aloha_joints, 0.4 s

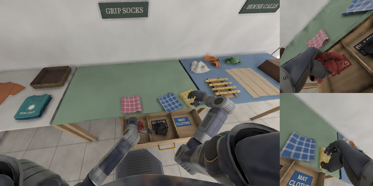R joints 44 10 3 108 30 -82 -38, 428 -414 932, 17 -1 -98, 98 -5 17, 31, tips 15 23 124, 21 70 126, 4 70 125, -13 70 122, -27 72 109. L joints -24 -10 -26 103 -34 -67 51, 339 -1 804, 4 0 -100, -100 5 -4, 18, tips 15 -24 125, 21 -57 126, 4 -57 126, -13 -51 122, -28 -51 109. Torso joints 637. Base. Camera 107 -10 1491, 61 -7 -79, -12 -99 0
[-0.422, -0.168, -0.445, 1.797, -0.585, -1.178, 0.889, 0.18, 0.015, -0.024, 0.125, 0.021, -0.057, 0.126, 0.004, -0.057, 0.126, -0.013, -0.051, 0.122, -0.028, -0.051, 0.109, 0.765, 0.178, 0.055, 1.881, 0.530, -1.425, -0.671, 0.33, 0.015, 0.023, 0.124, 0.021, 0.070, 0.126, 0.004, 0.070, 0.125, -0.013, 0.070, 0.122, -0.027, 0.072, 0.109, 0.637, 0.000, 0.000, 0.000]

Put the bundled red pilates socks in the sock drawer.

[-0.415, -0.171, -0.438, 1.637, -0.628, -1.043, 0.985, 0.03, 0.015, -0.029, 0.124, 0.020, -0.054, 0.125, 0.004, -0.055, 0.125, -0.012, -0.050, 0.122, -0.028, -0.051, 0.109, 0.765, 0.178, 0.055, 1.881, 0.530, -1.425, -0.671, 0.33, 0.016, 0.023, 0.124, 0.021, 0.069, 0.126, 0.004, 0.070, 0.125, -0.013, 0.070, 0.122, -0.028, 0.073, 0.109, 0.637, 0.000, 0.000, 0.000]
